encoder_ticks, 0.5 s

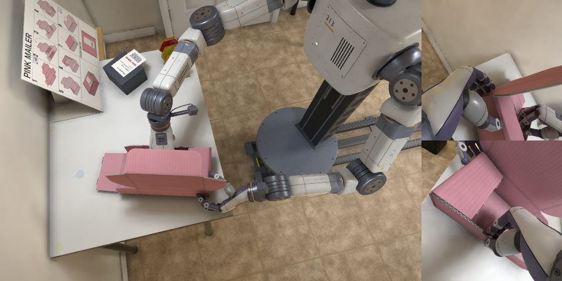R joints 73 15 -71 55 79 -69 -26, 674 -48 850, -8 -18 -98, 46 86 -19, 0, tips 15 38 124, 22 51 126, 4 51 126, -12 49 121, -27 47 108. L joints 13 21 -16 101 31 -33 94, 640 131 875, 50 -86 -12, -81 -51 30, 61, tips 6 2 123, 20 -74 126, 4 -74 125, -13 -76 121, -28 -95 107. Torso joints 646. Camera 717 343 1761, -18 -36 -92, -87 49 -2
2880,2214,1241,2679,2946,1266,1750,0,15,38,124,22,51,126,4,51,126,-12,49,121,-27,47,108,2194,2290,1863,3201,2399,1669,3119,61,6,2,123,20,-74,126,4,-74,125,-13,-76,121,-28,-95,107,646

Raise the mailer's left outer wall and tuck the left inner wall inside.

2877,2211,1238,2675,2947,1266,1749,0,19,73,107,19,33,117,4,46,124,-12,45,119,-27,47,108,2224,2316,1857,3199,2443,1591,3132,59,12,0,124,20,-74,126,5,-73,126,-13,-73,121,-28,-95,107,646
